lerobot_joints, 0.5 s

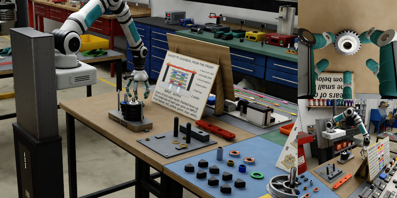R joints -18 51 96 0 33 -21, 586 168 59, -1 0 -100, 78 62 -1, 76, tips 0 -47 147, 44 -15 147, 27 37 147, -27 37 147, -44 -14 147. Torso joints 839. Base. Camera -803 -1834 817, 56 77 -31, 81 -59 2
{"j1.pos": -17.5, "j2.pos": 50.9, "j3.pos": 96.1, "j4.pos": 0.2, "j5.pos": 33.4, "j6.pos": -21.0, "grip.pos": 48, "thumb_x.pos": 0.0, "thumb_y.pos": -46.7, "thumb_z.pos": 147.1, "index_x.pos": 44.2, "index_y.pos": -14.6, "index_z.pos": 146.9, "middle_x.pos": 27.2, "middle_y.pos": 37.1, "middle_z.pos": 146.8, "ring_x.pos": -26.9, "ring_y.pos": 37.0, "ring_z.pos": 146.9, "little_x.pos": -43.9, "little_y.pos": -14.4, "little_z.pos": 146.9, "t1.pos": 838.7, "forward.pos": 0.0, "left.pos": 0.0, "turn_left.pos": 0.0}

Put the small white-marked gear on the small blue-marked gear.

{"j1.pos": -17.4, "j2.pos": 52.6, "j3.pos": 95.8, "j4.pos": 0.8, "j5.pos": 31.6, "j6.pos": -22.4, "grip.pos": 49, "thumb_x.pos": 0.0, "thumb_y.pos": -46.9, "thumb_z.pos": 147.1, "index_x.pos": 44.5, "index_y.pos": -14.7, "index_z.pos": 146.9, "middle_x.pos": 27.5, "middle_y.pos": 37.3, "middle_z.pos": 146.8, "ring_x.pos": -27.0, "ring_y.pos": 37.4, "ring_z.pos": 146.9, "little_x.pos": -44.2, "little_y.pos": -14.5, "little_z.pos": 146.9, "t1.pos": 838.7, "forward.pos": 0.0, "left.pos": 0.0, "turn_left.pos": 0.0}
